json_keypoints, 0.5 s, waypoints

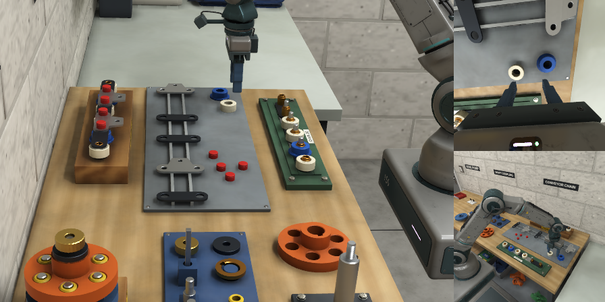R 457 -387 57, -1 1 -100, 0 -100 -1, 54. Base. Camera 643 1260 698, -9 -89 -44, -100 8 5
{"arm": {"points": [458.1, -387.9, 176.9, 457.1, -350.1, 57.1, 457.2, -424.2, 56.6]}, "base": [0.0, 0.0, 0.000]}

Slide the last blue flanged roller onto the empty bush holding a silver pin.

{"arm": {"points": [487.6, -430.9, 162.9, 487.3, -393.8, 43.0, 487.3, -467.9, 42.9]}}
